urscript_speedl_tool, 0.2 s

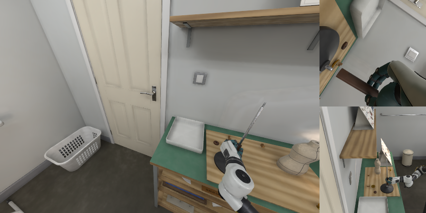R 403 455 363, 90 14 42, -43 0 90, 16, tips 15 32 123, 24 63 125, 6 63 125, -10 43 56, -22 41 51. Base. Camera 612, 1 51 86, 100 -1 0

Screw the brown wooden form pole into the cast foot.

speedl(in_tool([0.004, -0.004, 0.000, 0.00, 0.00, 0.00]), a=5)
rq_move(253)
set_thumb([0.000, 0.000, 0.000])
set_index([0.000, 0.000, 0.000])
set_middle([0.000, 0.000, 0.000])
set_ring([0.000, 0.000, 0.000])
set_little([0.000, 0.000, 0.000])
set_base([0.000, 0.000, 0.00])
